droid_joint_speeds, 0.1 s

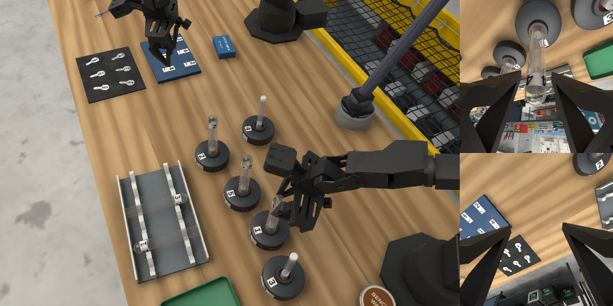R joints 36 44 26 2 111 59, 485 -157 204, -3 1 -100, 39 92 0, 66. L joints 34 -14 127 0 37 1, 360 267 139, 41 -27 -87, 55 84 0, 38. Camera 575 558 782, -20 -55 -81, -96 29 4

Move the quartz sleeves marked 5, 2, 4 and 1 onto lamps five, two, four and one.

[0.00, 0.00, 0.00, 0.00, 0.00, 0.00, 0.00, 0.00, 0.09, 0.12, -0.01, -0.21, 0.01, 0.52]
